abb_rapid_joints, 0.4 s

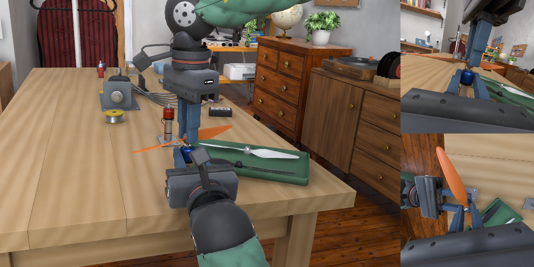R joints 109 5 -126 67 -58 68 132, 931 82 114, 0 -1 -100, 99 14 0, 16. L joints 17 -8 -6 101 10 -20 165, 928 83 74, 97 -18 17, -18 -98 0, 28. Torso joints 588. Camera 350 353 341, 84 -43 -33, -44 -90 4
T_ROB_R: MoveAbsJ [109.4,4.5,-126.3,67.1,-57.5,68.3,132.1], vmax, fine, tool0;
T_ROB_R: g_MoveTo 15.7;
T_ROB_L: MoveAbsJ [17.3,-8.1,-5.8,101.1,10.0,-19.6,165.3], vmax, fine, tool0;
T_ROB_L: g_MoveTo 27.7;
Set_torso [587.5];

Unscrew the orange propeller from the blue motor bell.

T_ROB_R: MoveAbsJ [105.9,6.9,-119.4,67.1,-64.1,71.9,84.0], vmax, fine, tool0;
T_ROB_R: g_MoveTo 0.0;
T_ROB_L: MoveAbsJ [17.3,-8.1,-5.7,101.2,9.8,-19.5,165.1], vmax, fine, tool0;
T_ROB_L: g_MoveTo 0.0;
